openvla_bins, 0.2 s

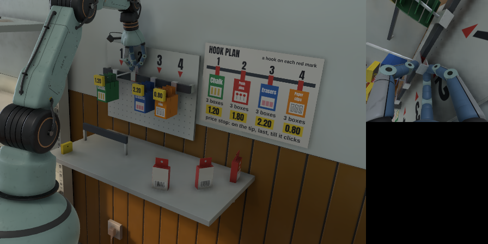R -191 -232 1477, 6 86 51, 54 -45 71, 11, tips 0 -28 146, 6 3 145, -5 3 146. Base. Camera 626, 6 -94 -34

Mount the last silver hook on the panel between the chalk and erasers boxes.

128 130 131 128 128 128 17 128 128 128 128 128 128 128 128 128 128 128 128
